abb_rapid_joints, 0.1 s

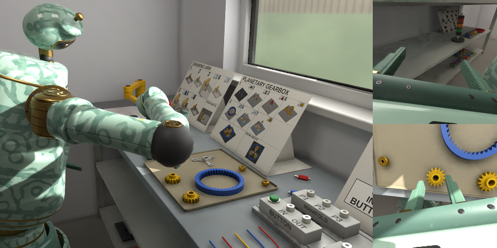R joints 100 58 -84 139 -142 103 34, 457 -197 834, 31 8 -95, 25 -97 0, 41. L joints -33 20 20 88 164 -89 59, 232 309 607, 69 -72 -7, -71 -66 -25, 110. Torso joints 163. Base. Camera 24 -1100 1276, 45 84 -30, 88 -47 1
T_ROB_R: MoveAbsJ [100.4,58.1,-83.7,138.9,-141.7,103.4,33.9], vmax, fine, tool0;
T_ROB_R: g_MoveTo 41.5;
T_ROB_L: MoveAbsJ [-33.0,19.7,19.7,88.1,163.8,-89.1,58.9], vmax, fine, tool0;
T_ROB_L: g_MoveTo 110.0;
Set_torso [162.9];
Set_base [0.0,0.0,0.0];

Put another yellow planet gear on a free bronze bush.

T_ROB_R: MoveAbsJ [100.0,58.1,-84.0,138.8,-142.2,103.1,34.0], vmax, fine, tool0;
Set_base [0.1,-0.2,0.0];
